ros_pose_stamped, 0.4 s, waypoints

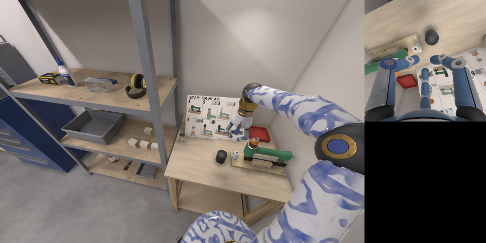R 531 58 228, 1 0 -100, 69 73 0, 26, tips 0 -22 144, 18 10 143, -18 10 143. Head 18 42. Camera 20 177 732, 71 23 -67, 31 -95 0
pose: {position: {x: 0.5307, y: 0.0580, z: 0.2276}, orientation: {x: 0.369, y: 0.929, z: 0.001, w: 0.003}}
gripper: {position: 0.0260}
thumb: {thumb_x: 0.0000, thumb_y: -0.0222, thumb_z: 0.1438}
index: {index_x: 0.0177, index_y: 0.0101, index_z: 0.1433}
middle: {middle_x: -0.0177, middle_y: 0.0102, middle_z: 0.1433}
head: {pan: 0.316, tilt: 0.733}

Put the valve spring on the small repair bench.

pose: {position: {x: 0.5482, y: -0.0218, z: 0.2606}, orientation: {x: 0.450, y: 0.893, z: -0.001, w: -0.001}}
gripper: {position: 0.0359}
thumb: {thumb_x: 0.0000, thumb_y: -0.0265, thumb_z: 0.1464}
index: {index_x: 0.0234, index_y: 0.0128, index_z: 0.1467}
middle: {middle_x: -0.0230, middle_y: 0.0130, middle_z: 0.1467}
head: {pan: 0.308, tilt: 0.733}
